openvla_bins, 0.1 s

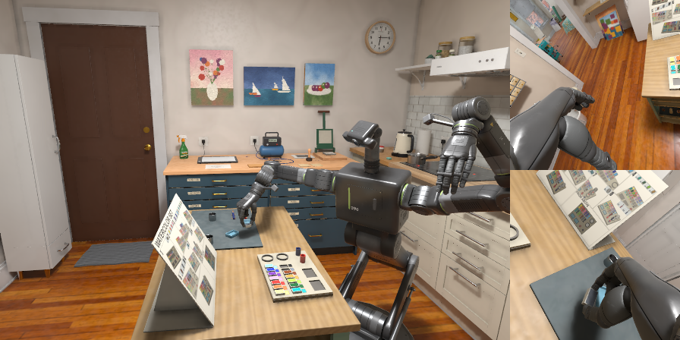R -35 241 1376, -2 99 16, -81 8 -58, 15, tips 15 25 124, 15 66 125, 7 45 63, -10 43 56, -22 41 51. L 533 39 850, 0 97 23, 67 -17 72, 96, tips 15 12 123, 21 -106 124, 4 -106 125, -13 -107 122, -28 -104 102. Base. Camera 632, 0 -97 -23

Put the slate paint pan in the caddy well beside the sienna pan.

137 132 112 127 135 129 1 128 128 128 128 129 128 128 128 128 128 128 128 128 128 128 128 128 128 128 128 128 255 128 128 128 128 128 128 128 128 128 128 128 128 128 128 128 128 128 128
